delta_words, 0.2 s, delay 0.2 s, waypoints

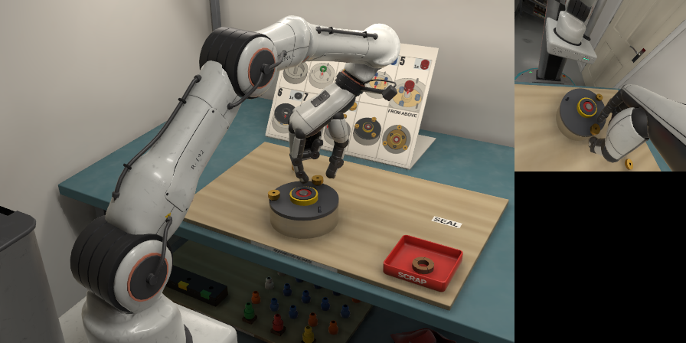R 93 682 1204, 0 100 -1, -97 0 -25, 21, tips 21 37 176, 21 97 179, 9 62 103, -14 58 92, -30 56 83. Base. Camera 776, -3 49 87, 100 6 0

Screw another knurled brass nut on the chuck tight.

R left 2 up 9 ccw 32 close 1t500501500i500499500m500500502r500500501l500499502
